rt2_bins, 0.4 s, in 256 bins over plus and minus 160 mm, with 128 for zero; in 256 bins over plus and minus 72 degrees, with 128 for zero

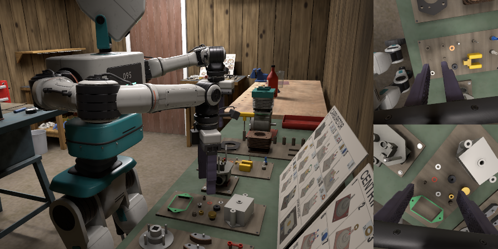R 466 -112 75, -1 0 -100, 55 -84 0, 88. L 395 212 155, 1 -1 -100, 100 2 1, 23. Base. Camera 732 -864 480, -38 88 -28, 92 39 -3

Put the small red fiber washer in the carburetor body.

0 135 138 99 128 128 116 172 112 165 94 128 128 128 194 128 128 128
